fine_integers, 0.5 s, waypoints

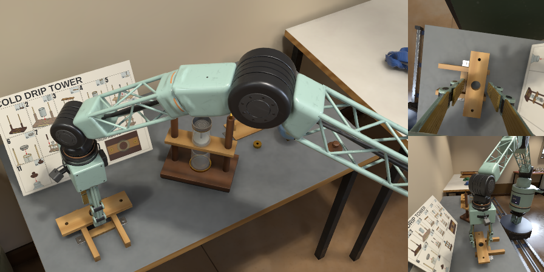R 981 343 58, -1 0 -100, 88 -47 0, 73. Base. Camera 300 893 1275, 35 -58 -74, -84 -54 3
98135,34284,5763,-26894,-16236,97,7346,0,0,0

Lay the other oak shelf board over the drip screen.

98135,34284,5063,-26899,-16239,52,7346,-15,-33,-4
